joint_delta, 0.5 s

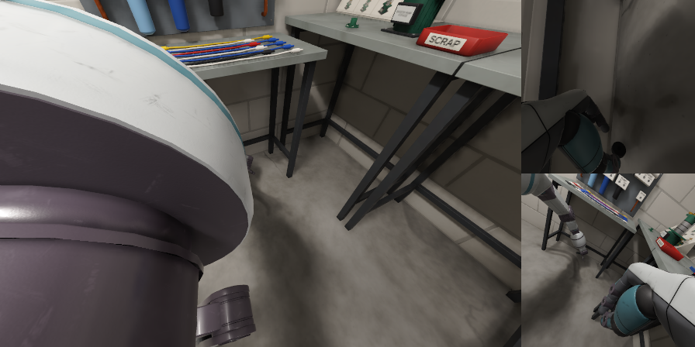R joints 119 25 -46 103 97 -94 -24, 729 35 749, 0 1 -100, -15 99 1, 0, tips 22 50 153, 33 64 155, 8 63 154. L joints 29 59 -24 53 19 -61 76, 208 950 50, -69 16 -71, -22 -98 0, 28, tips 21 -25 153, 22 -91 154, 8 -54 93. Torso joints 18. Base. Head 80 49. Camera 280 77 942, 12 65 -75, 98 -18 0

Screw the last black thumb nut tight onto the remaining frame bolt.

Rt500502499i499499499m500499499 L512480495462487523498497t500498500i500501500m501500500 B500500500
